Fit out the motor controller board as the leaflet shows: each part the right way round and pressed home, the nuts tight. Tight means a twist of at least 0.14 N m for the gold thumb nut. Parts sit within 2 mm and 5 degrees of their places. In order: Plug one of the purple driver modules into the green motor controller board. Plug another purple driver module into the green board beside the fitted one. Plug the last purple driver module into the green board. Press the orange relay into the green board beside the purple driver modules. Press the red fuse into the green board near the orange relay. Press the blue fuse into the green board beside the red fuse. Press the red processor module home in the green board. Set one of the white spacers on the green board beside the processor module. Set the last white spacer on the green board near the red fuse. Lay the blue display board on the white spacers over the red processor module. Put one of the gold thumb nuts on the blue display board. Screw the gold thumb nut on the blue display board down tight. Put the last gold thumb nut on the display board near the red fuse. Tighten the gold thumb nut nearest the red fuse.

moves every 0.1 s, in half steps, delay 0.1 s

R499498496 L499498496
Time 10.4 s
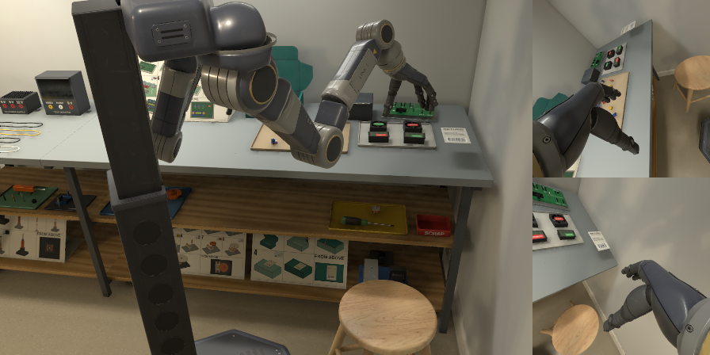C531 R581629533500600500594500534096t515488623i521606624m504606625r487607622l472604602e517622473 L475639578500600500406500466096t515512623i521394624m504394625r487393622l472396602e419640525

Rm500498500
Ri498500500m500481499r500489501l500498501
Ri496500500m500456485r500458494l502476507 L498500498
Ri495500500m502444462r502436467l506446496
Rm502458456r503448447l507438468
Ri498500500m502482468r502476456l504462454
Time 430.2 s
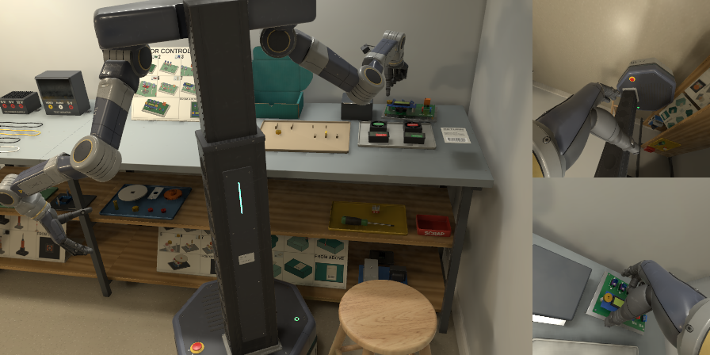C531 R607666677500600500539500592066t515492624i518602625m506544582r490540566l478539559e564629585 L353707525577538552507415552096t515512623i521394624m504394625r487393622l472396602e386635496

Rm500500495
Rm500501496
hold
R498498498t500508501i500497501
R489496496500496500500t500517502i500489502
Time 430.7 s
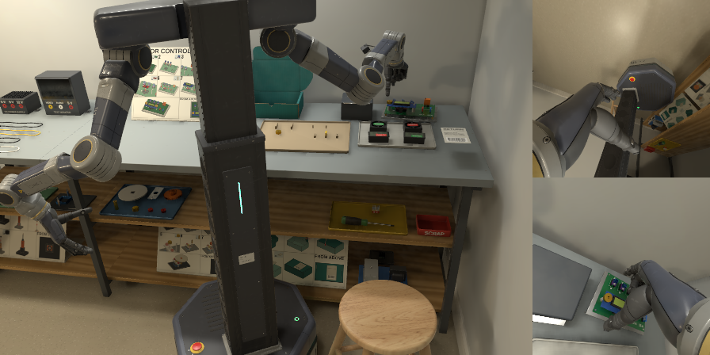C531 R607666677500600500539500592071t515488623i515605624m506544575r490540566l478539559e564629585 L353707525577538552507415552096t515512623i521394624m504394625r487393622l472396602e386635496

R476494493500492500500t500516501i500489501
R454490487500486500500t500513500i500487500
R432486480500478500500t500511500i500490500e484520473
R411480474500470500500t500513500i500488500e479524468
R395474470500464500500t500507500i500488500e480520463
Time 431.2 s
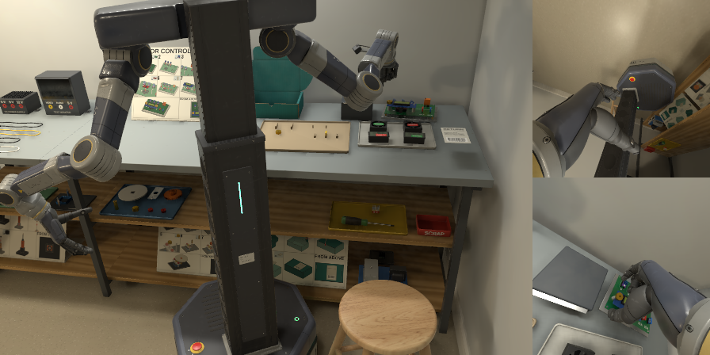C531 R595664673500600500526500597041t515510624i515587625m506544575r490540566l478539559e562632580 L353707525577538552507415552096t515512623i521394624m504394625r487393622l472396602e386635496

R386474467498462500500t500504500i500489500e480518465
R383476468498462500500t500502500i500495500
R383478468498462502500i500496500
R384480466498460502500t500503500
R384484466498460502500t500501500i500497500
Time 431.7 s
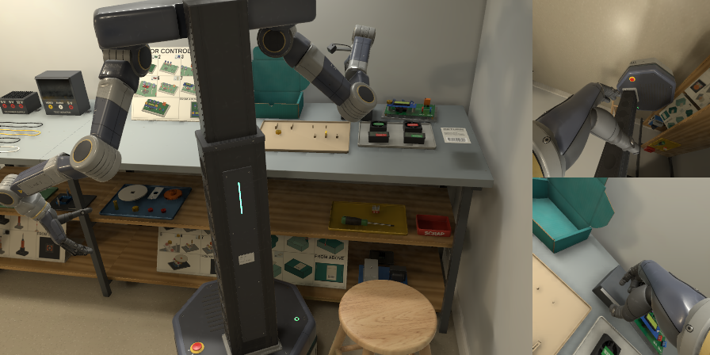C531 R564657664501600500491500600028t515517624i515575626m506544575r490540566l478539559e556637571 L353707525577538552507415552096t515512623i521394624m504394625r487393622l472396602e386635496

R383488468498460502500t501511498i501488498m500500498r500500498l500500499
R381490469500460502500t500502500i500497500m500500499r499500500l501500500e482516494
R382494466500460502500i500502500r500500501e483518498
R382498466498460500500m500500501r500500501e488514503
R383500468498460500500e492512510
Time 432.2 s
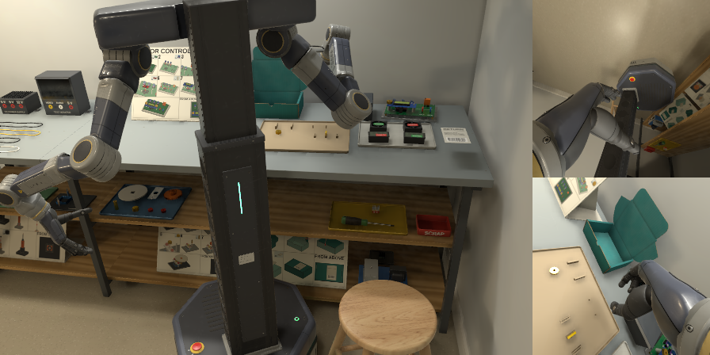C531 R532654655501600501455500589022t515521624i515572625m506544574r490540566l479539559e552641567 L353708525577538552507415552096t515512623i521394624m504394625r487393622l472396602e386635496

R387510469498456502500
R393526470498452502500
R409550475500464500500
R424574480500480500500
R448584485500492502500
